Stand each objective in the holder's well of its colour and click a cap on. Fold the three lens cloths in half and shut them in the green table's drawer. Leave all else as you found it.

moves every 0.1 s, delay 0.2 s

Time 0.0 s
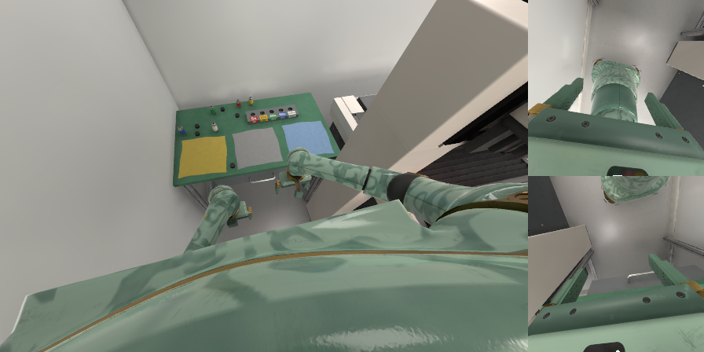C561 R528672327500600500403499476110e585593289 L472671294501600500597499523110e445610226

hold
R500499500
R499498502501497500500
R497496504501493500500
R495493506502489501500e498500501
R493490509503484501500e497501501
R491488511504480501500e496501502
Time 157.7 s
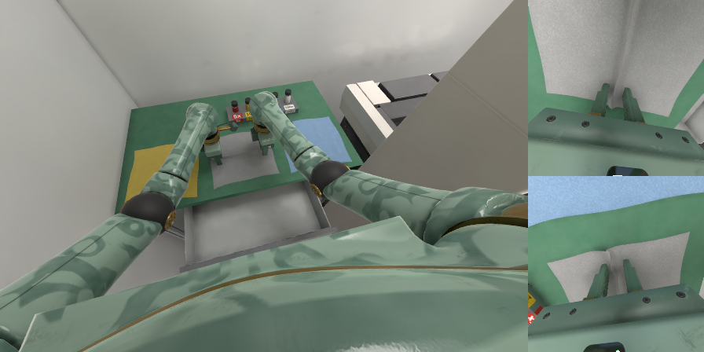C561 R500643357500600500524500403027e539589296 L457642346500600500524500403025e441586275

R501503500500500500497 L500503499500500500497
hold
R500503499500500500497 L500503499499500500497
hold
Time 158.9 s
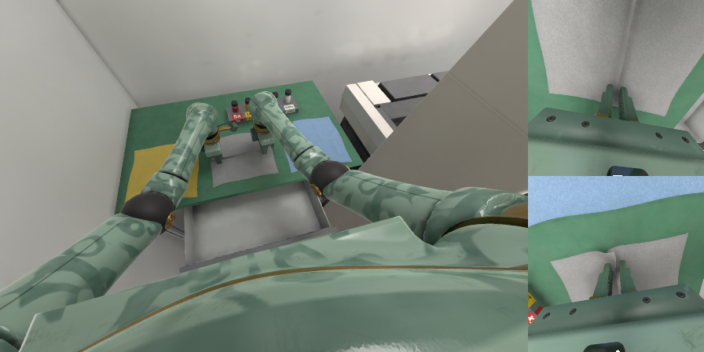C561 R499643357500600500524500403014e539589296 L457642346500600500524500403012e441586275

R501503499500500500497 L500503499499499500497
hold
R501503499499500500497
hold
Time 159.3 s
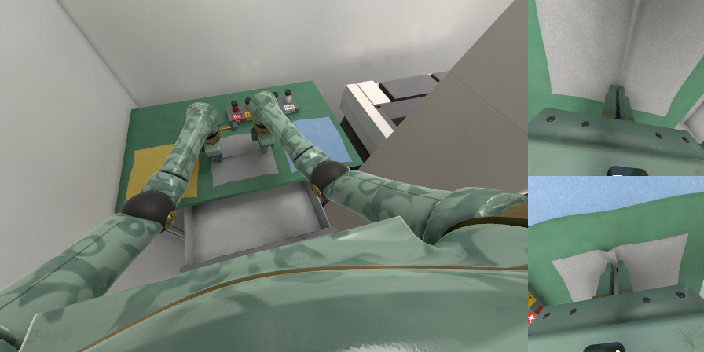C561 R499643357500600501524501403008e539590296 L457642346500600500524500403002e441585275

hold
L500504498
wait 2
R501504499500500499497 L500504498500500500497
R501503499 L500503498
R501501499500500500500 L500501498
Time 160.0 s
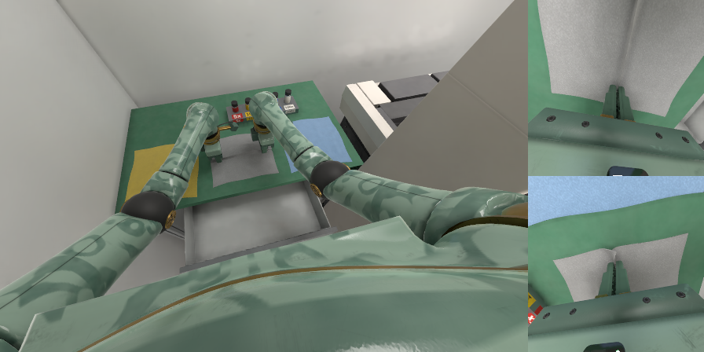C561 R499643357500600500524500403003e539589296 L457642346500600500524500403003e441585275

R501497499501501500500 L500498498500500500500
R502490499502501500500 L500490498501500500500
R501482499503500500500 L500483499503500500500
R501478499503500500500 L500479498504500501500
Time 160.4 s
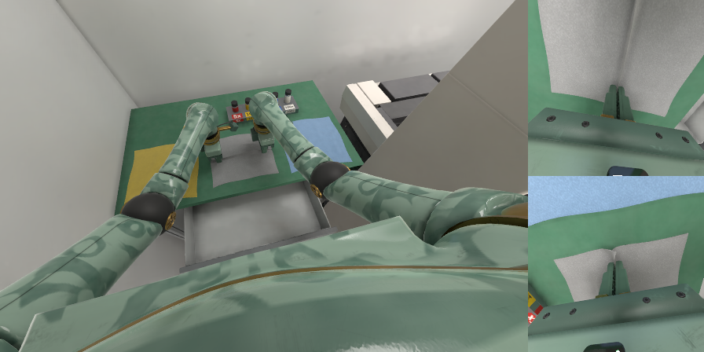C562 R500642356500600501524501403002e539590295 L457642346500600501524501403002e441586274

R501478499504500501500 L499478498504500502500
R501478499505500501500 L500478499505501502500
R501478499507500501500 L500479499507501502500
R501479499508501501500 L500480499508500502500
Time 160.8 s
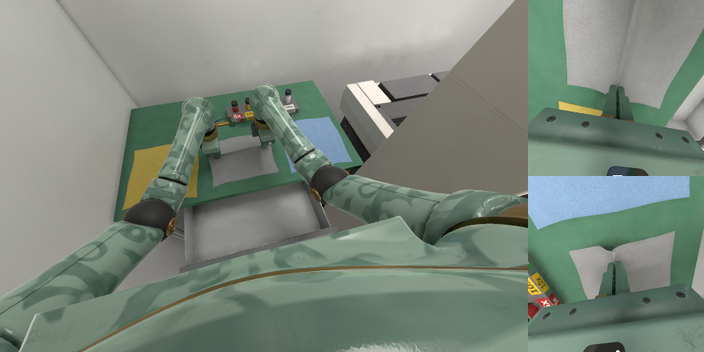C561 R500634356499600506524506403002e539592293 L457634345499600506524506403002e441589272

R501481499508500502500 L500481499508500502500
R501482499508500502500 L500481499508500503500
R501481500509500502500 L500482499508500503500
R500481499509500502500 L500481499508500503500
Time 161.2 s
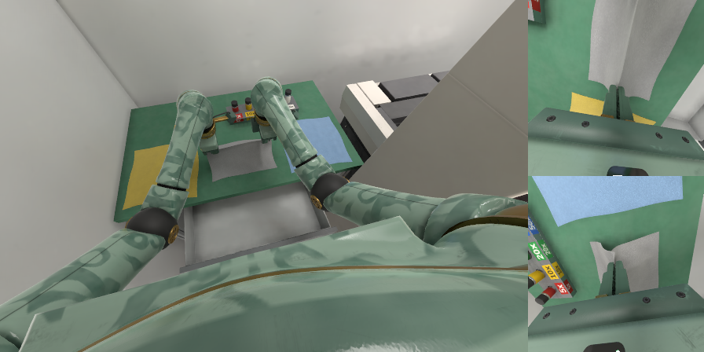C561 R500625356496599517523517404002e540595289 L457625345497598517523517404002e442592268

R500482499509500502500 L500482499508500502500
R500484499508500502500 L500483499508500502500
R501486499506500501500 L500486499507500502500
R501489499505500501500 L500490499505500502500
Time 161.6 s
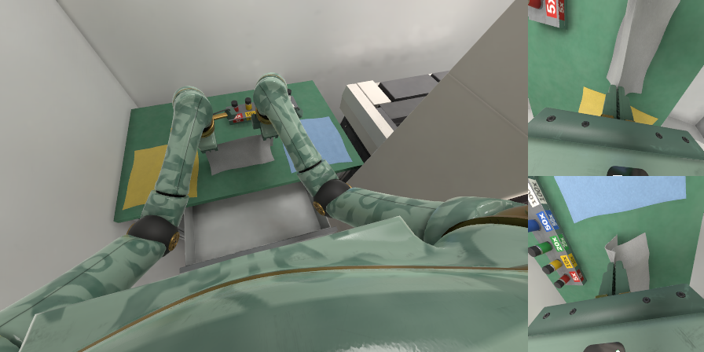C561 R500617356493595529523530407002e541597286 L457617345493596529523529407002e441594265

R500493499 L500494500
L500497500501500500500
hold
hold
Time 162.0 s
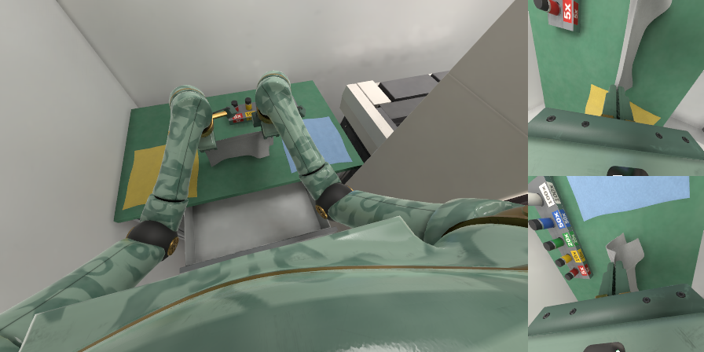C561 R500613355491593536522537410002e542598285 L457613344491593536522537410002e441595264

hold
hold
hold
hold
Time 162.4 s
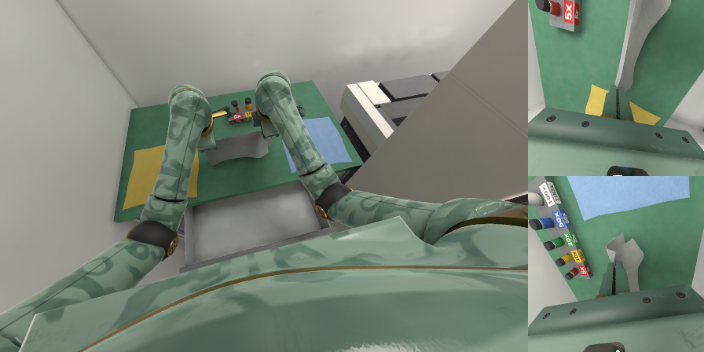C561 R500613355491593536522537410002e542598285 L457613344492593536522537410002e441595264

hold
hold
hold
hold
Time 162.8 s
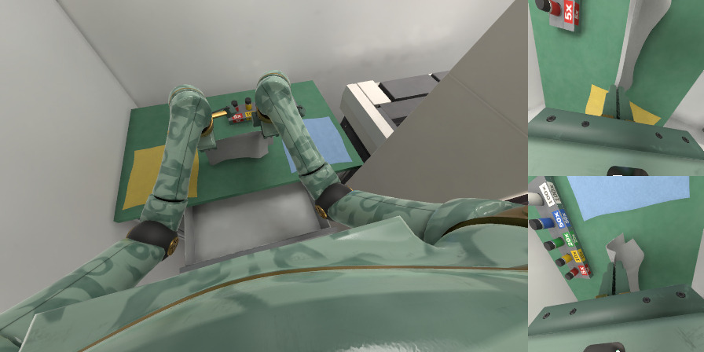C561 R500613355491593536522537410002e542598285 L457613344492593536522537410002e441595264

hold
hold
hold
hold
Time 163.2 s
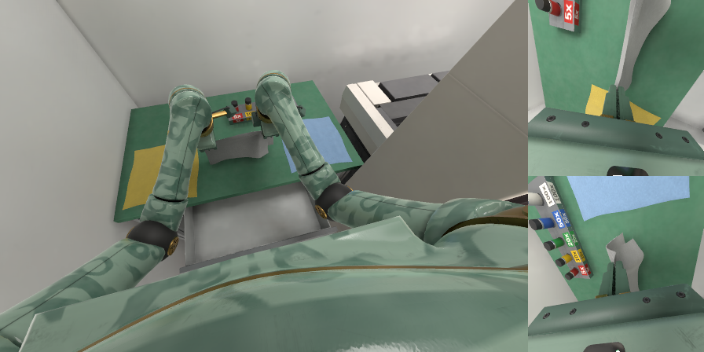C561 R500613355491593536522537410002e542598285 L457613344492593536522537410002e441595264

hold
hold
hold
hold
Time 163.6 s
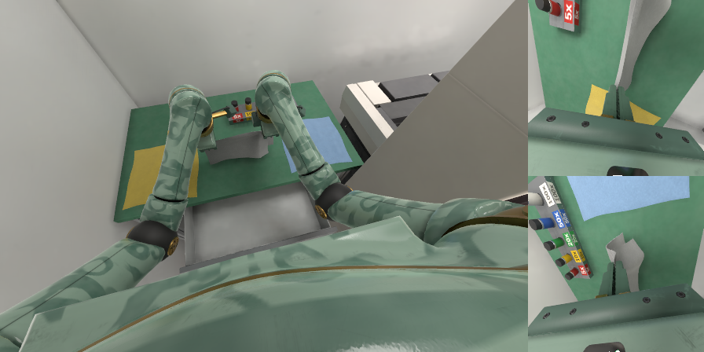C561 R500613355491593536522537410002e542598285 L457613344492593536522537410002e441595264

hold
hold
hold
hold
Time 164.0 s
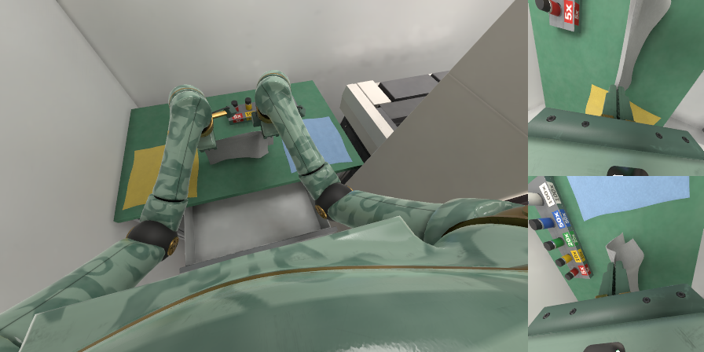C561 R500613355491593536522537410002e542598285 L457613344492593536522537410002e441595264

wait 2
R501499497501501500500 L500500496
R502499493 L501500492501500501500
R502500486502500500500 L502499486502500501500
R503500479503500500500 L502500480502500501500
R503500474503500501500 L503500474502500501500
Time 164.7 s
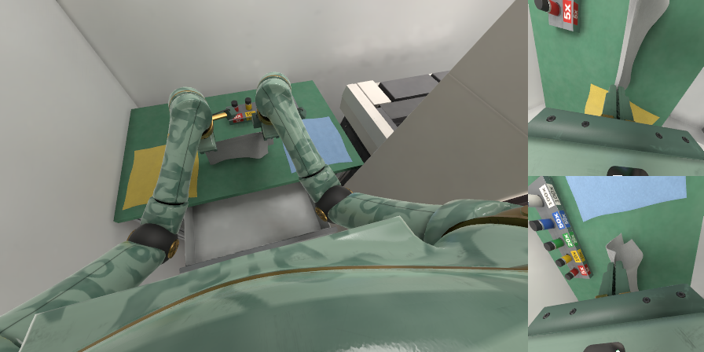C562 R501613353492593537521538410002e542599284 L457613342491593537522538410002e441596262

R504500472503500501500 L504500471503500501500
R504501470503500500500 L504500470503500501500
R504501470503500500500 L504501470503500501500
R504500470503500501500 L503501471503500501500e498510475
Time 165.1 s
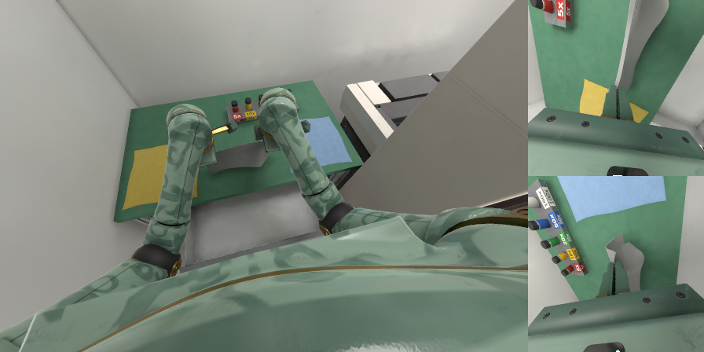C561 R502613343490591541521542412002e544603275 L458613332491591541521542412002e442602254

R504500470503500501500 L503500471503500501500e497509474
R504500470503500500500 L504500470502500501500e499508474
R504501470503501500500 L504501470502500501500
R504501470503501501500 L504501471503500502500
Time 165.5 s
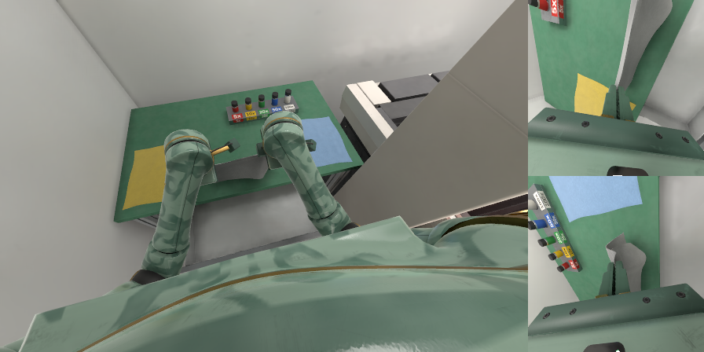C561 R503613330489588545521547414002e548608264 L460613320490589545521546414002e442606242

R504501471503500501500 L504501471503500502500
R503501471503500501500e517503482 L504501471503500501500
R503502473502500500500e519502484 L503503473503500501500
R503508478501500500500e520501488 L503509479
